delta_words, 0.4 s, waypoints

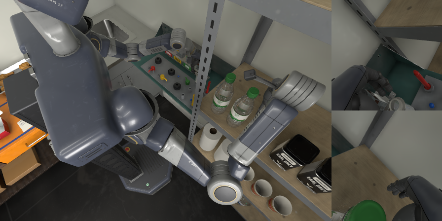R 315 514 309, 0 100 0, 58 0 81, 96, tips 15 -12 123, 21 106 124, 4 106 125, -13 107 122, -28 104 102. L 136 687 629, 0 100 0, -98 0 -21, 43, tips 15 -17 125, 24 -75 126, 6 -76 125, -10 -41 65, -22 -39 59. Base. Camera 1744, -6 87 49, 100 7 0

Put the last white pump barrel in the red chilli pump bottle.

R right 0 cw 1 L down 16 near 1 tipaway 0 close 15t500493500i500510500m500507500r500500500l501500500 B500500500
